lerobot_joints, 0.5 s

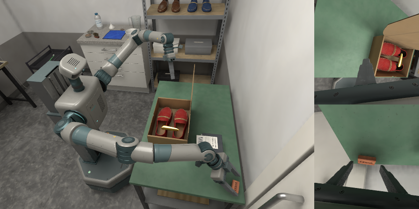R joints 103 18 -122 38 -85 48 38, 984 -331 39, 65 -15 -75, 22 97 0, 88. L joints 131 57 -110 99 -55 76 -115, 598 282 191, 20 -43 -88, 37 -80 47, 0. Torso joints 462. Base. Camera 726 -698 929, -18 68 -71, 98 19 -7
{"right_j1.pos": 103.3, "right_j2.pos": 18.4, "right_j3.pos": -122.0, "right_j4.pos": 37.9, "right_j5.pos": -84.6, "right_j6.pos": 47.8, "right_j7.pos": 37.8, "right_grip.pos": 69, "left_j1.pos": 131.0, "left_j2.pos": 56.9, "left_j3.pos": -109.6, "left_j4.pos": 98.8, "left_j5.pos": -54.7, "left_j6.pos": 76.2, "left_j7.pos": -115.0, "left_grip.pos": 0, "t1.pos": 462.2, "forward.pos": 0.0, "left.pos": 0.0, "turn_left.pos": 0.0}

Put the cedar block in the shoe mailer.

{"right_j1.pos": 100.5, "right_j2.pos": 17.0, "right_j3.pos": -121.1, "right_j4.pos": 33.5, "right_j5.pos": -84.0, "right_j6.pos": 46.6, "right_j7.pos": 35.4, "right_grip.pos": 69, "left_j1.pos": 131.0, "left_j2.pos": 56.9, "left_j3.pos": -109.5, "left_j4.pos": 98.9, "left_j5.pos": -54.7, "left_j6.pos": 76.2, "left_j7.pos": -115.0, "left_grip.pos": 0, "t1.pos": 462.3, "forward.pos": 0.0, "left.pos": -0.1, "turn_left.pos": 0.0}
